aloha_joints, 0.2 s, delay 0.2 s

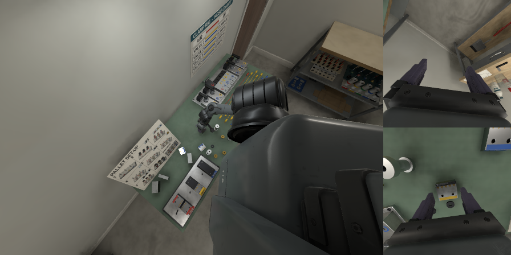R joints -37 23 15 91 -44 -48 68, 147 -431 46, 0 0 -100, 52 85 0, 64. L joints -20 -6 22 130 21 -84 -38, 337 423 304, 36 22 -91, -14 97 18, 94. Torso joints 740. Base. Head -80 69. Camera 170 -55 997, 6 -36 -93, -98 -17 0
[-0.347, -0.109, 0.382, 2.271, 0.365, -1.474, -0.657, 1.00, -0.645, 0.406, 0.265, 1.584, -0.764, -0.832, 1.185, 0.68, 0.740, 0.000, 0.000, 0.000, -1.397, 1.200]

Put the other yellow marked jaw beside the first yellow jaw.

[-0.347, -0.110, 0.383, 2.271, 0.365, -1.474, -0.658, 1.00, -0.640, 0.404, 0.246, 1.566, -0.730, -0.824, 1.164, 0.68, 0.740, 0.000, 0.000, 0.000, -1.397, 1.200]
